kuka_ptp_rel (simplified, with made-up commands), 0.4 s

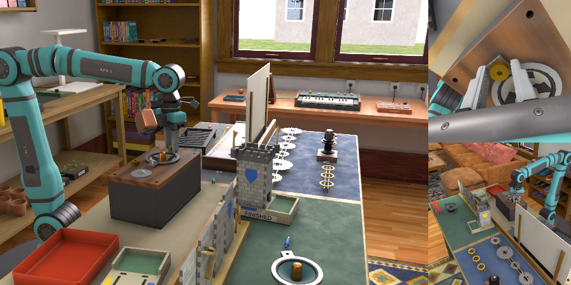R joints 9 -12 111 0 83 129, 501 -70 165, 0 0 -100, 67 -74 0, 31. Base. Camera 697 -1325 604, -4 95 -32, 100 5 0

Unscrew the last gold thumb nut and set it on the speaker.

PTP_REL {A1 -0.10, A2 -0.04, A3 0.03, A4 -0.03, A5 0.03, A6 -1.74}
GRIP(11.7)
